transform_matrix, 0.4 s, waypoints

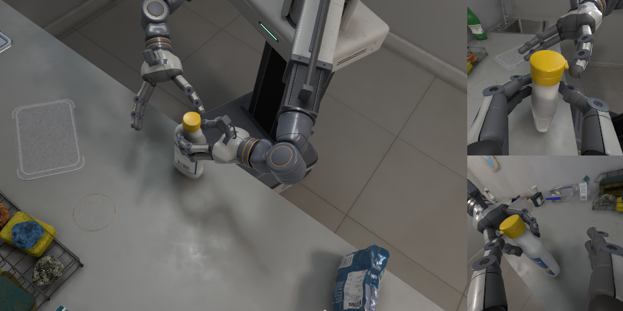R 525 233 1020, 36 87 -34, 82 -47 -32, 126, tips 0 -75 146, 12 74 147, -12 74 147. L 499 289 1006, 31 -85 -41, -94 -34 0, 35, tips 0 26 145, 12 -24 147, -12 -27 147. Camera 814 730 1780, -39 -37 -84, -81 57 13
right matrix: 0.438 0.822 0.364 0.525 0.160 -0.469 0.868 0.233 0.885 -0.322 -0.337 1.020; gripper: 0.126; thumb: 0.000 -0.075 0.146; index: 0.012 0.074 0.147; middle: -0.012 0.074 0.147
left matrix: 0.138 -0.940 0.313 0.499 -0.391 -0.342 -0.855 0.289 0.910 -0.004 -0.414 1.006; gripper: 0.035; thumb: 0.000 0.026 0.145; index: 0.012 -0.024 0.147; middle: -0.012 -0.027 0.147

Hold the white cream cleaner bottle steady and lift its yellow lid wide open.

right matrix: 0.437 0.822 0.364 0.537 0.159 -0.469 0.868 0.238 0.885 -0.322 -0.336 1.021
left matrix: 0.129 -0.943 0.308 0.497 -0.397 -0.334 -0.855 0.290 0.909 -0.012 -0.417 1.003; gripper: 0.020; thumb: 0.000 0.005 0.138; index: 0.012 -0.007 0.141; middle: -0.012 -0.007 0.141
